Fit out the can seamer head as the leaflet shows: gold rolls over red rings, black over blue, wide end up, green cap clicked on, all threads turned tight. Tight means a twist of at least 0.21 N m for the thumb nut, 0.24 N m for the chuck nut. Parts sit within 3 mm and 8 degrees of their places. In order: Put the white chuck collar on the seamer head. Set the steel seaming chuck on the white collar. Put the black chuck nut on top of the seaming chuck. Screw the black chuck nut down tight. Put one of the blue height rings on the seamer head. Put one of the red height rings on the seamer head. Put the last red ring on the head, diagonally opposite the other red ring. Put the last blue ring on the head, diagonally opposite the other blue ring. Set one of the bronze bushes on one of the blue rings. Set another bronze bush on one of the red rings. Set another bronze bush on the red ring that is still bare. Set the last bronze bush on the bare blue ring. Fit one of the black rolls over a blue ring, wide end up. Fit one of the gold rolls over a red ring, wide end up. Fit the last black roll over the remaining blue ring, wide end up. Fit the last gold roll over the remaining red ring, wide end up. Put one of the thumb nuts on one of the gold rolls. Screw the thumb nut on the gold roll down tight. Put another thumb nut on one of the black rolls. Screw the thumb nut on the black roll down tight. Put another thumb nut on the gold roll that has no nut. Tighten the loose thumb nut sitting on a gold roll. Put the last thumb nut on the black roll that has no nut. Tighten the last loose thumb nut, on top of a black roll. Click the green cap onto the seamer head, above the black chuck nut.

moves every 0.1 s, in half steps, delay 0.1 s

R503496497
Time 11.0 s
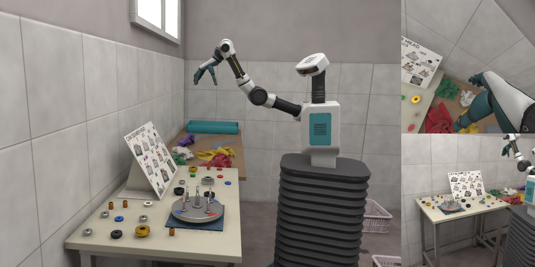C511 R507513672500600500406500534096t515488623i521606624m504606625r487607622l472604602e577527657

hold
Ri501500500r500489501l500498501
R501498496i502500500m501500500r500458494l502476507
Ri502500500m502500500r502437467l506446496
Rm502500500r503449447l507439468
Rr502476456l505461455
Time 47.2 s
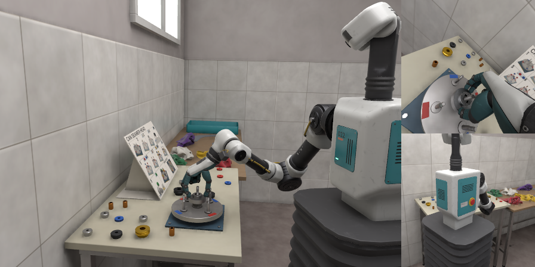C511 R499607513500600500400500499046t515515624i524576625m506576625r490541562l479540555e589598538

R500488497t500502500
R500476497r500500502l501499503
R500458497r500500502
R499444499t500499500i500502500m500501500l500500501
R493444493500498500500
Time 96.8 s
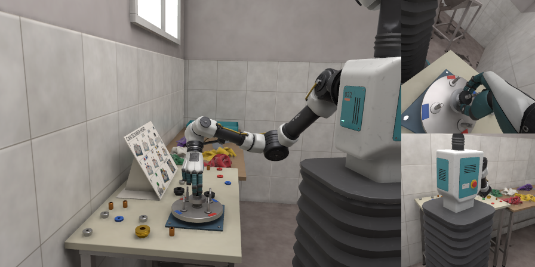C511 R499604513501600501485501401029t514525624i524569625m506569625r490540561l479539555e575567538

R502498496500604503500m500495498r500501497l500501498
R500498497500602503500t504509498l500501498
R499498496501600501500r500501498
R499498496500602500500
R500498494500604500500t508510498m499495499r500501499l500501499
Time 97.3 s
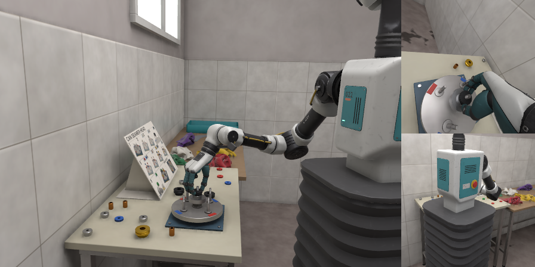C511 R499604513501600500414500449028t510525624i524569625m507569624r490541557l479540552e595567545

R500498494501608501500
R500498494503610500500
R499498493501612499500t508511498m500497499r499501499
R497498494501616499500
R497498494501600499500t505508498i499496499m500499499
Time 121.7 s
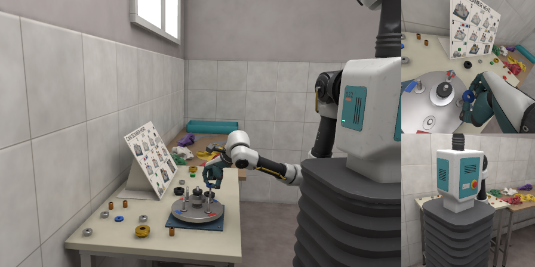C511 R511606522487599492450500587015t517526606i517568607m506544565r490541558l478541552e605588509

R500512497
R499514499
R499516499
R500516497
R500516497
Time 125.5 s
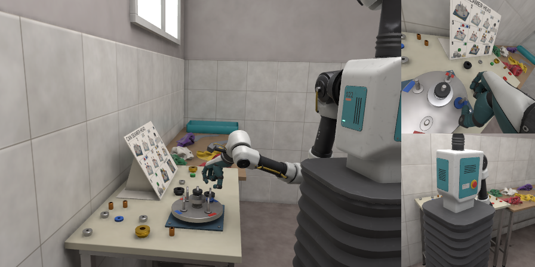C511 R512605524486599492448500585027t516518606i516576608m506544574r490540566l478539559e607586515

R511496563500484500500
R511494557500484500500
R510494547500486500500
R507496534499490501500
R503498524500492500500
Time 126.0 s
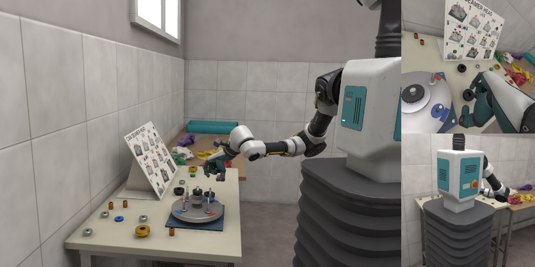C511 R515604539488599491437500578027t516518606i516576608m506544574r490540566l478539559e613561552

R499502511
R498504504499498499500
R499504499
hold
hold
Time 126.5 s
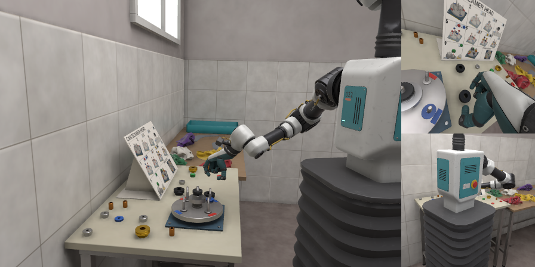C511 R515605543488599489434501575027t516518606i516576608m506544574r490540566l478539559e610543564

hold
hold
hold
R496498496
hold
hold
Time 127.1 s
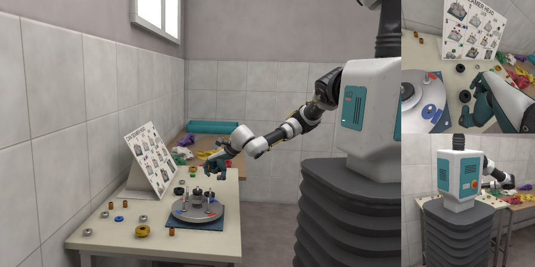C511 R515605543488599489434501575027t516518606i516576608m506544574r490540566l478539559e610544563

hold
B500499500
B498495500
R499500499 B496489500
B495482501
B493476501
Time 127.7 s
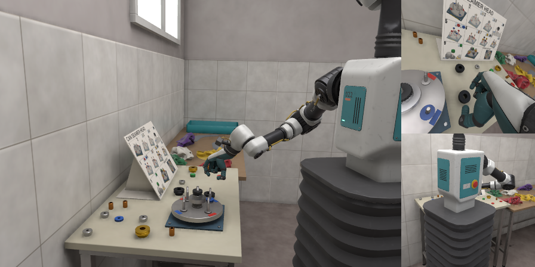C511 R515605545488599489434500575027t516518606i516576608m506544574r490540566l478539559e611545565

B491471501
B490467501
B489464502
B488462502
B488462501
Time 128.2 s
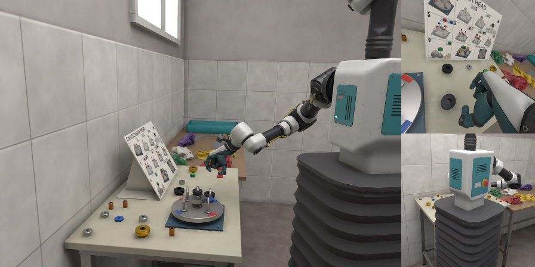C511 R517605562488599489434501575027t516518606i516576608m506544574r490540566l478539559e613545582

B489463501
B490466501
B491469501
B492474501
B493478501
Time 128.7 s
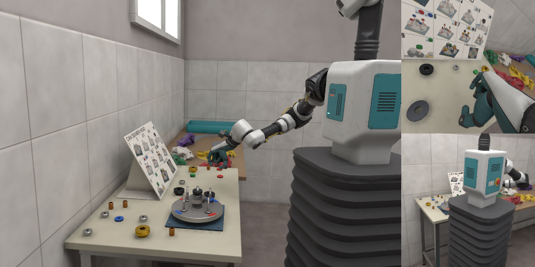C511 R520605583488599489433501575027t516518606i516576608m506544574r490540566l478539559e616545604

B495485501
B497492501
hold
hold
hold
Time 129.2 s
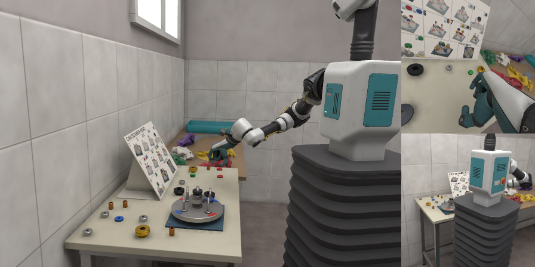C511 R521605588488599489433501574027t516518606i516576608m506544574r490540566l478539559e616546608

hold
hold
hold
hold
hold
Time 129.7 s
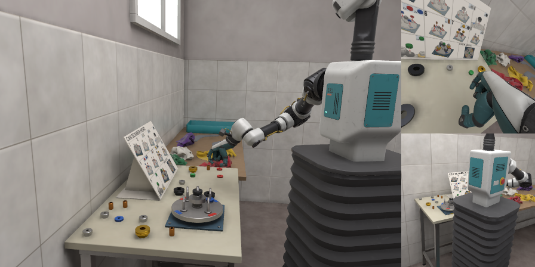C511 R521605588488599489433501574027t516518606i516576608m506544574r490540566l478539559e616545608

hold
R493492498
R487488503
R468484518500504500500
R446484532500508500500
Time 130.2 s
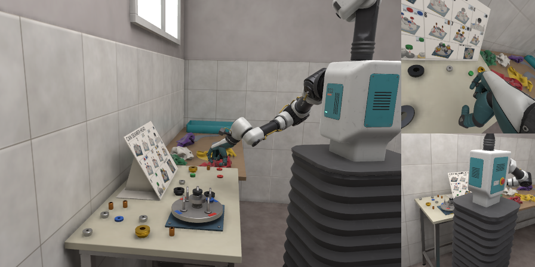C511 R519604589488599489433501575027t516518606i516576608m506544574r490540566l478539559e614543610

R427488551500512500500
R421494564501516501500
R426500579503522500500
R436504588503528500500
R458508598503534500500
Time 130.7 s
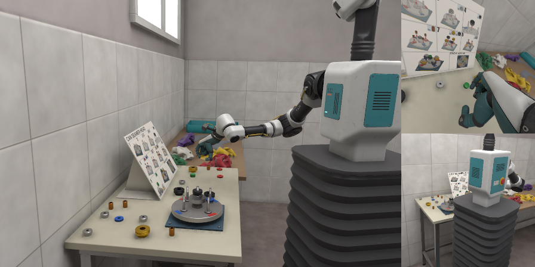C511 R503602603487599490443501582027t516518606i516576608m506544574r490540566l478539559e604558600

R482510607501540501500
R512512607501544501500
R537512603503546500500
R561514593503544500500
R576516583503542500500
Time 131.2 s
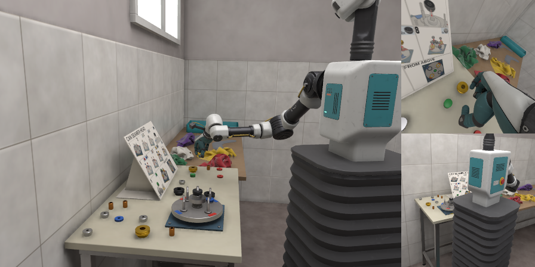C511 R501606629485599495473501596027t516518606i516576608m506544574r490540566l478539559e596558598

R585516569503540500500
R593518560501536499500
R593522548501532499500
R590526538500528500500
R569526524500520500500
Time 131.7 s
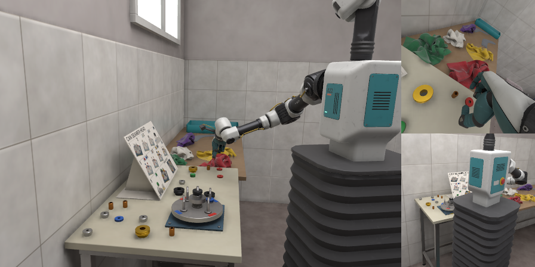C511 R524612648484599502509499600027t516518606i516576608m506544574r490540566l478539559e607536613

R543522513499512499500
R521516503499506499500
R510508499
R503500497
hold
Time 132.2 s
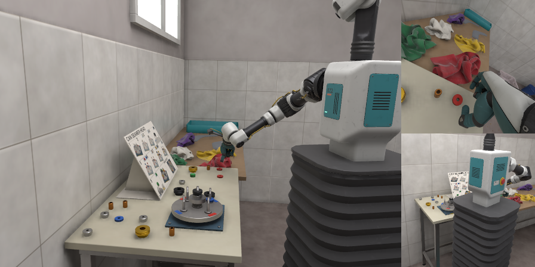C511 R532618651485599502517500599027t516518606i516576608m506544574r490540566l478539559e609534613

hold
hold
hold
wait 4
R504494499
hold
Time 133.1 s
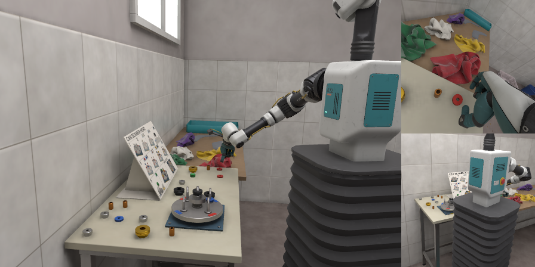C511 R532618651485599502517500599027t516518606i516576608m506544574r490540566l478539559e609535613

hold
hold
R499502501
R496514501
R493528501501502501500
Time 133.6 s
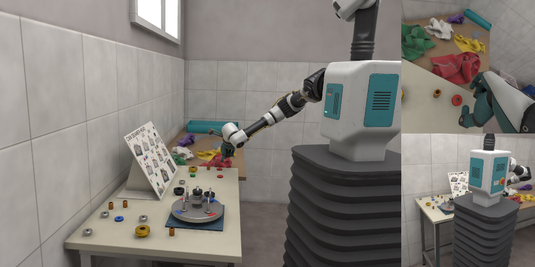C511 R532618651485599503517500599027t516518606i516576608m506544574r490540566l478539559e609535613

R492536499
R493540498
R493538498
R495530497
R496522498t501505500i501494500
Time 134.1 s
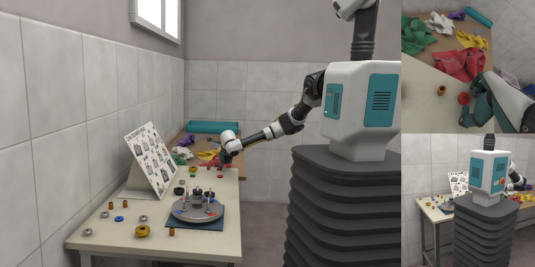C511 R530628652485599503517500598027t516518606i516576608m506544574r490540566l478539559e609554603

R499512499t501507501i500498500
R499506499t500503500i500497499m500500498r500500498l501500499
Rt501507500i501495500m500499500r501500500l501500500
R500498497t501506499i501495500m500500501
Rt501506500i501496501m500500501r500500501
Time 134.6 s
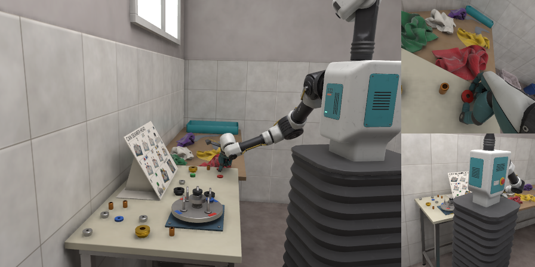C511 R530631652484599503517500598015t517526607i517569608m506543574r491540566l479539559e607559600

Rt500497500i500499500
Rt499498499i500497498m500500498r499500498l500500499
Rt499499499i500496498m500500497r500500497l500500497
Rt500503499i500496499m500500497
Rm500500497r500500497
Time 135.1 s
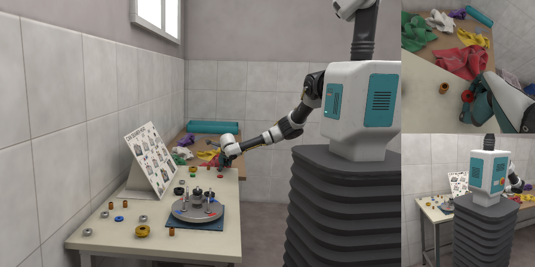C511 R530631652484599503517500598016t517525606i517567607m506544572r490540563l479540557e607559600

Rt500504499m500500497r500500497l500500498
R500490497i500496499m500500497l500500498
R500478497m500500497r500500497l500501498
R499458493m500500497r500501498l500501498
R495436483500498500500
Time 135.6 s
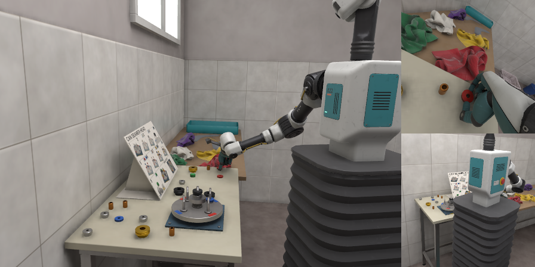C511 R530628651484599503517500598015t517526606i517568608m506544567r490540559l478540554e608555602

R490424458500494500500m500501498r500501499l500501498
R483426430499490499500
R479438407499484499500i501495498r500501499
R474448395499478499500
R472456389499474499500
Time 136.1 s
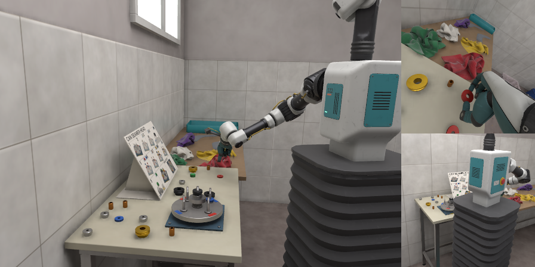C511 R526613637484599502509499600015t517526606i517568608m506545565r490541558l478541552e609539611

R469462389499470499500
R467468387500464500500
R466470389500460500500
R465472387500456500500
R463474386500454500500
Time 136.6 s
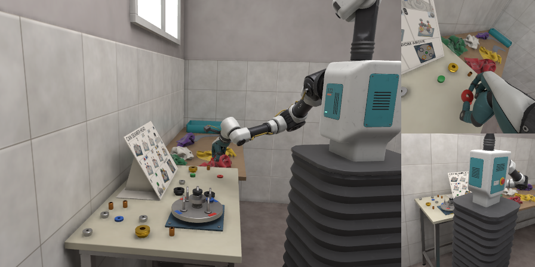C511 R518604606485599497475499597015t517526606i517567608m506545565r490541558l478541552e610555602

R463478386499450501500
R463480386499448501500
R462482387500444500500
R462484387500442500500
R460484388500438500500
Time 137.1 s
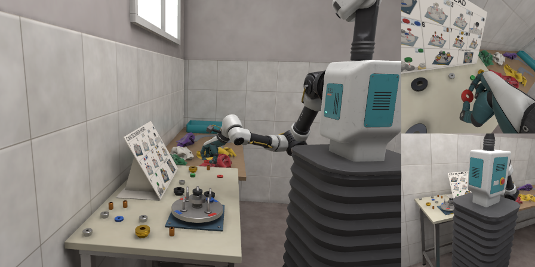C511 R509599577488599490435500576015t517526606i517567608m506545565r490541558l478541552e606577579

R460486388500434500500
R459488387500430500500
R459492387499428501500
R459496390499426501500
R460500394499424501500
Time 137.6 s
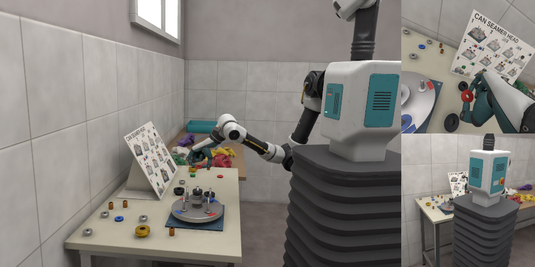C511 R499597552495599485405500531015t517526606i517567608m506545565r490541558l478541552e598584561

R462504400500424500500
R463510407500422500500
R468516421499432501500
R477518440499446501500
R487518464499466501500
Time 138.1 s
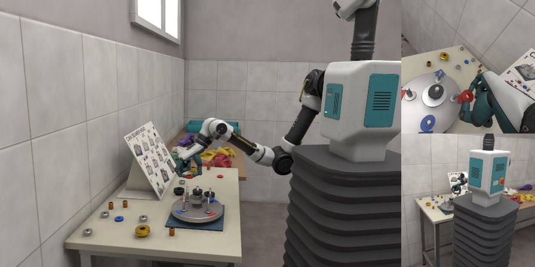C511 R490600529504599485405500469015t517526606i517567608m506545565r490541558l478541552e585584547

R495512483500482500500
R500506494
hold
hold
hold
hold
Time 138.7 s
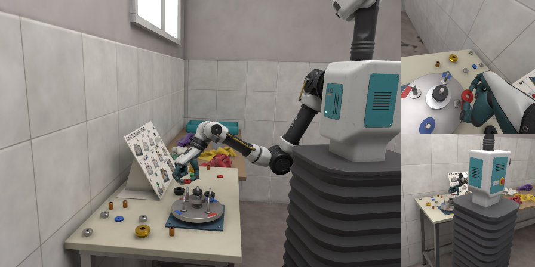C511 R489603526506599486409500458015t517526606i517567608m506545565r490541558l478541552e581583545

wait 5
R503498497
hold
hold
R501498499
hold
hold
R503502497t501502500r499501499
R504508496
R504512496
R503514497
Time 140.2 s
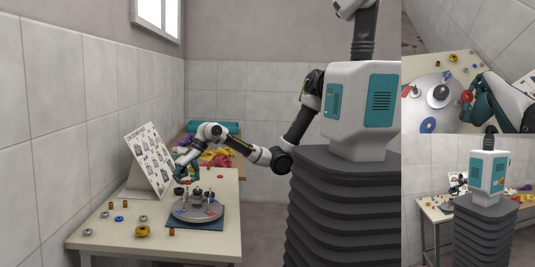C511 R489605525506599486409500458015t518525607i517567607m506545565r490542557l478541552e582584545

R501512499
R501512499
R501514499
R501516499
R501516499
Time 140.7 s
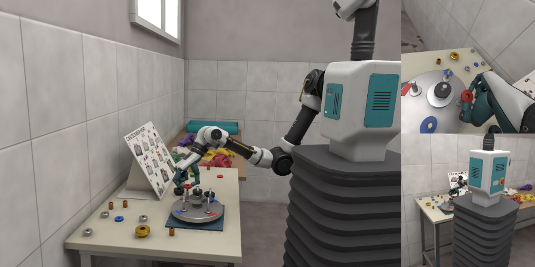C511 R490609525506599486409500458015t518525607i517567607m506545565r490542557l478541552e584584545

R501514499
R501516499
R501516499t499503499
R501516499
R503516497
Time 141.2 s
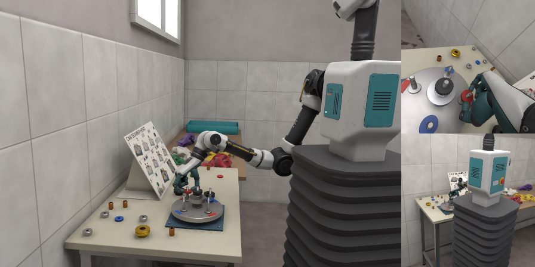C511 R489614526506599486409500458015t517525607i517567607m506545565r490542557l478541552e585585544

R503516497
R501516499
R501516499
R503514497
R503510497
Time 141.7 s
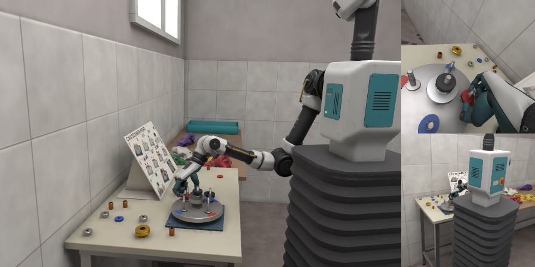C511 R489618525506599486409500458015t517525607i517567607m506545565r490542557l478541552e585585544

R501506499
hold
hold
hold
Rt500502499i500498499
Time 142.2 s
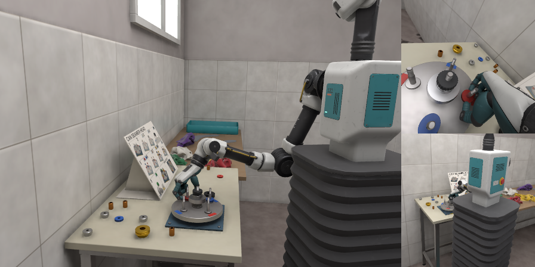C511 R489620525506599486409500458015t517525607i517567607m506545565r490542557l478541552e586585544

Rt500499500i500499500
Rt500498500i500502500
Rt500495501i500504500
Rt499494501i499506500m500499502r500500502l500500502
Rt499496500i499505500m500499505l501498503
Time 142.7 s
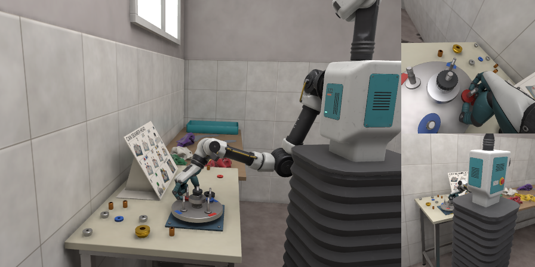C511 R489620526506599486409500458020t517522607i517570607m506545565r490542557l478541552e586585544

Rm500499507r500498506l500499503
Rt500500499m500500506l501498503
Rm500500504r500500503l501498503
Rr500500502l501499503
R501490499m500500501r500500502
